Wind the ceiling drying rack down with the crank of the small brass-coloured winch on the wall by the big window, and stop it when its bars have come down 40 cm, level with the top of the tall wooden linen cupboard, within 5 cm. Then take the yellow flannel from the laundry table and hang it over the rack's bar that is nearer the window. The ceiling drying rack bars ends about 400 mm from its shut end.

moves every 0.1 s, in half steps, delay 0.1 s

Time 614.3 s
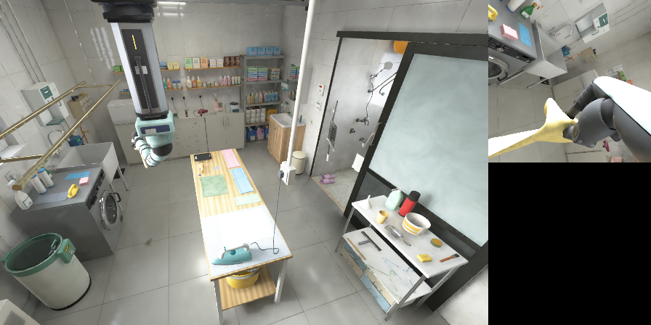C533 R257728666510589544416484552000t509537624i521549625m505545563r488543556l472540551e326704570

B496558500
B497555499
B498551499
B498546500
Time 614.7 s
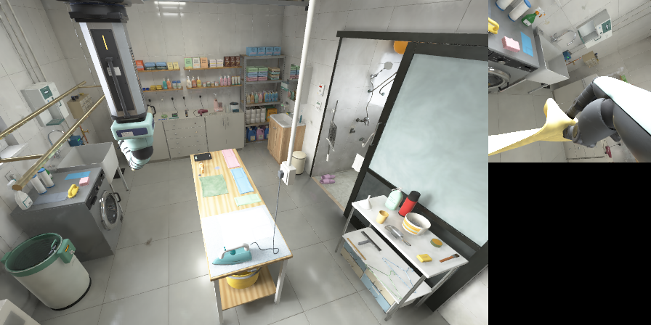C533 R234727658510589544416484552000t509537624i521549625m505545563r488543556l472540551e303704561

B498542500
B498537499
B498532499
B498526500
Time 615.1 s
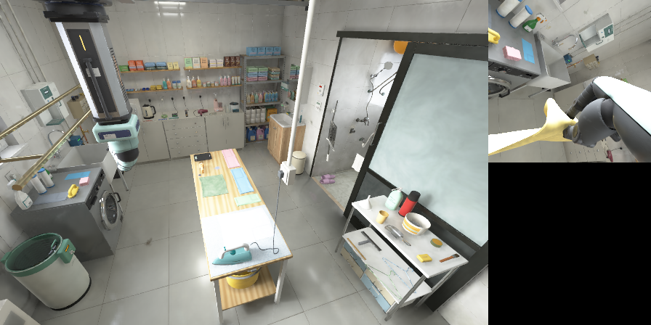C533 R218727653510589544416484552000t509537624i521549625m505545563r488543556l472540551e287704556

B499521500
B499516500
B499510500
hold
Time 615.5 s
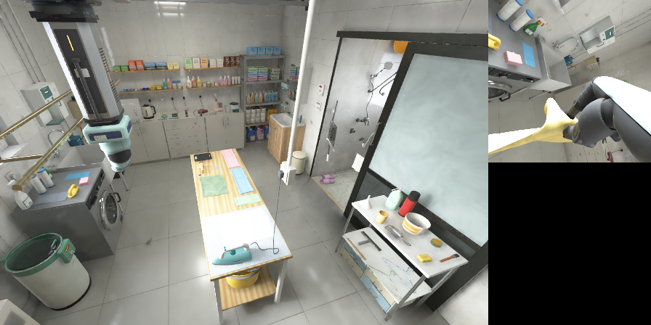C533 R211727650510589544416484552000t509537624i521549625m505545563r488543556l472540551e280704553

hold
hold
hold
hold
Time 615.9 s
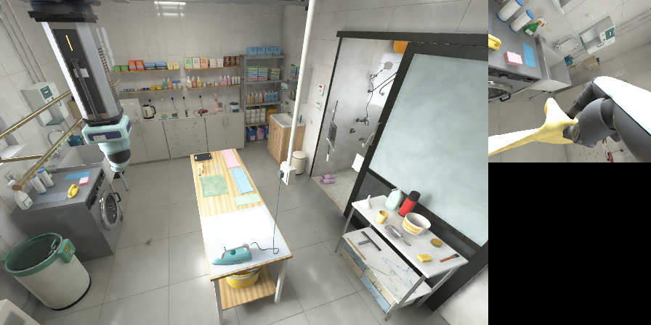C533 R211728650510589544416484552000t509537624i521549625m505545563r488543556l472540551e280704553

hold
hold
hold
hold
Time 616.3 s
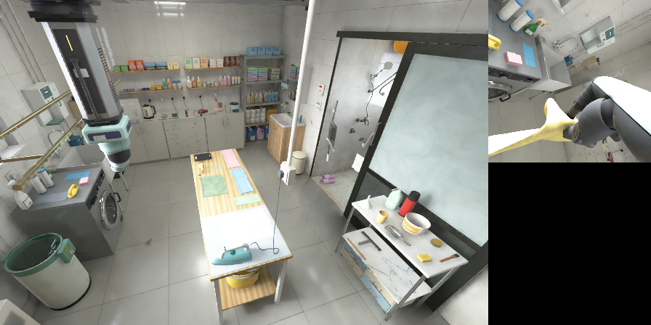C533 R211728650510589544416484552000t509537624i521549625m505545563r488543556l472540551e280704553

hold
hold
hold
hold
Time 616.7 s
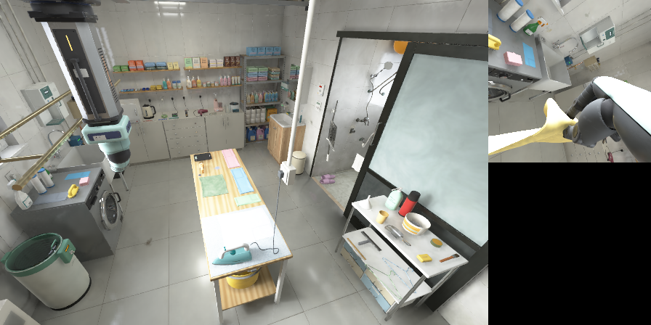C533 R211728650510589544416484552000t509537624i521549625m505545563r488543556l472540551e280704553

hold
hold
hold
hold
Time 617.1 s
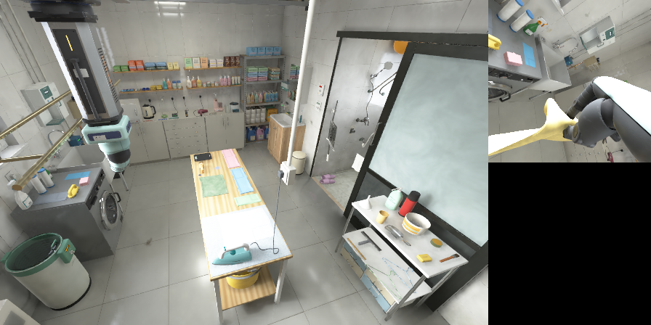C533 R211728650510589544416484552000t509537624i521549625m505545563r488543556l472540551e280704553

hold
hold
hold
hold
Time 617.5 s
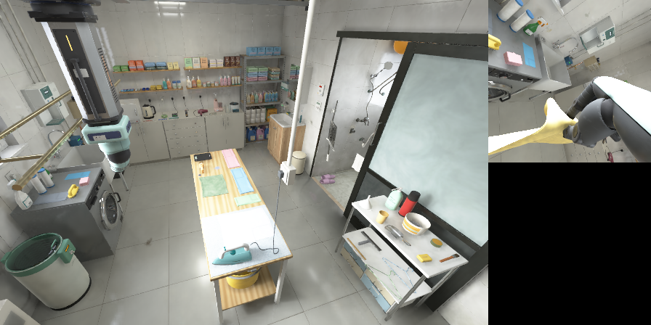C533 R211728650510589544416484552000t509537624i521549625m505545563r488543556l472540551e280704553

hold
hold
hold
hold
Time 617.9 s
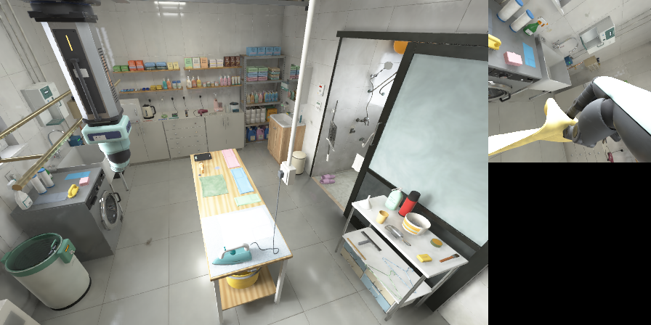C533 R211728650510589544416484552000t509537624i521549625m505545563r488543556l472540551e280704553

hold
hold
R499494502
R489458512504498502500
R480420524509498505500
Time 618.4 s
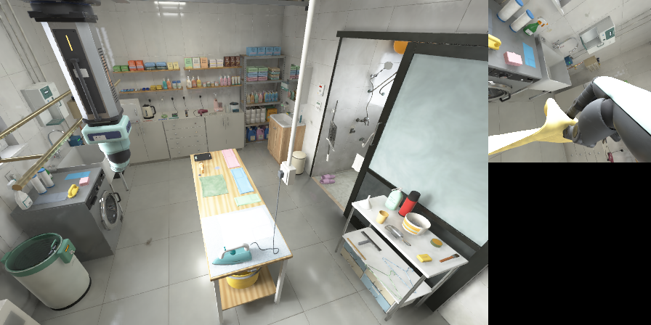C533 R211726651510589544416484552000t509537624i521549625m505545563r488543556l472540551e279702554

R479404527511498506500
R480406521511496506500
R481402522510496507500
R484400521510498507500
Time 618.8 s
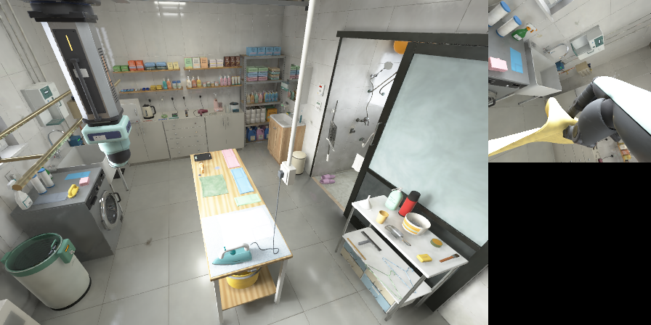C533 R206705656505586551416476548000t509537624i521549625m505545563r488543556l472540551e276693559

R486400517511498506500
R485400515511496506500
R490400515511496506500
R493400512511498506500
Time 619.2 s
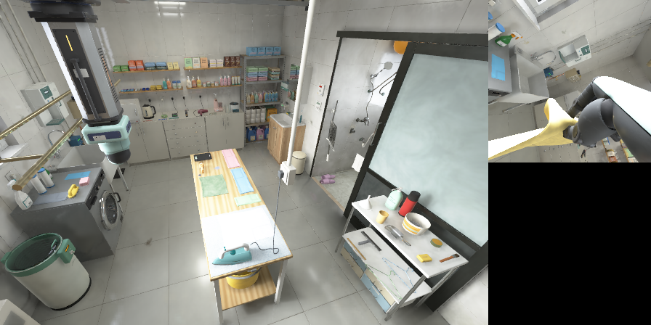C533 R203682661500582558416468544000t509537624i521550625m505545563r488543556l472540551e273683564

R493398508511498506500
R493398508511498506500
R496398507511498506500
R498400504511498506500
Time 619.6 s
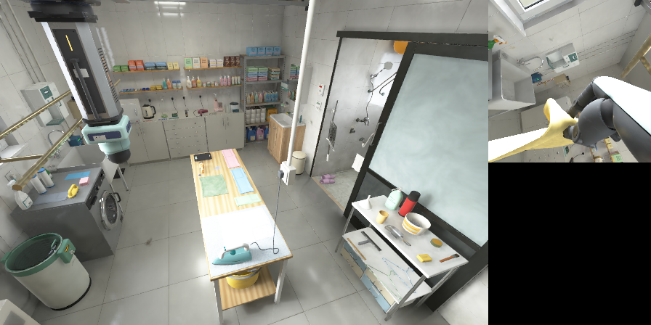C533 R202660663496576564417462540000t509537624i521550625m505545563r488543556l472540551e271672567

R500400500512498507500
R498402499513500509500
R496406495514500512500
R493406492516502516500
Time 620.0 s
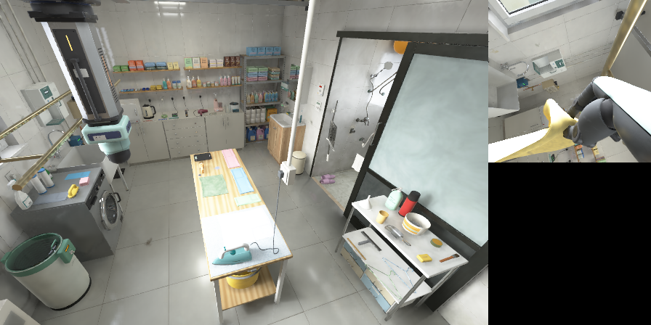C533 R201637663491570571419453535000t509537624i521550625m505545563r488543556l472540551e269663568

R494408490518504517500
R495410488518504517500
R497412485516504518500
R495414479514502517500t508518494
